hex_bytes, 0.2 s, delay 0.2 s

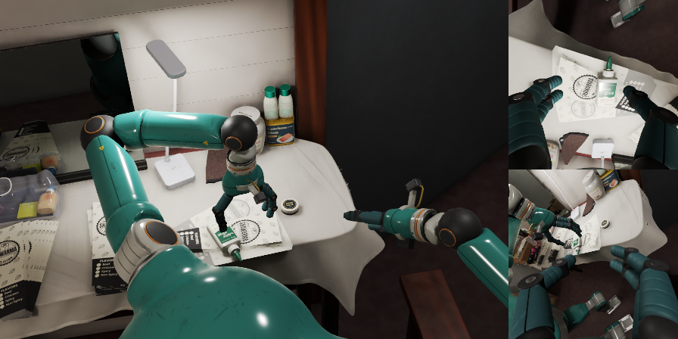R 149 1091 1000, -61 51 61, 77 57 30, 50, tips 0 -34 145, 12 33 147, -12 33 147. L -90 1181 1100, -2 100 -3, -89 -3 -45, 90, tips 0 54 145, 12 -53 146, -12 -53 146. Camera 1279, -4 69 73, 100 6 0

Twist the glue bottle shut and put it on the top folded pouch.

8008008008008008009A28008008008008008008008008008087F87F9800800800499800800800800800800800800800
